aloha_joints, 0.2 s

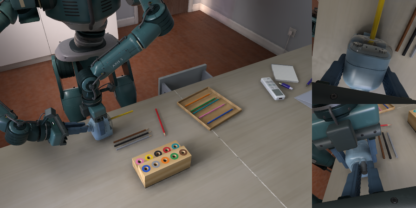R joints 49 51 -79 83 -39 60 -103, 413 -139 86, -16 89 -42, 99 17 -2, 13. L joints 85 -6 -119 79 90 -62 7, 390 -82 48, 1 1 -100, 99 17 1, 61. Torso joints 408. Base. Camera 1124 -171 762, -70 31 -65, 40 92 0
[1.490, -0.111, -2.071, 1.387, 1.572, -1.086, 0.115, 0.55, 0.859, 0.898, -1.372, 1.442, -0.678, 1.052, -1.802, 0.12, 0.408, 0.000, 0.000, 0.000]

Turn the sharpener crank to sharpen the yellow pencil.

[1.486, -0.110, -2.078, 1.392, 1.561, -1.077, 0.119, 0.40, 0.817, 0.812, -1.366, 1.294, -0.681, 1.077, -1.880, 0.11, 0.408, 0.000, 0.000, 0.000]
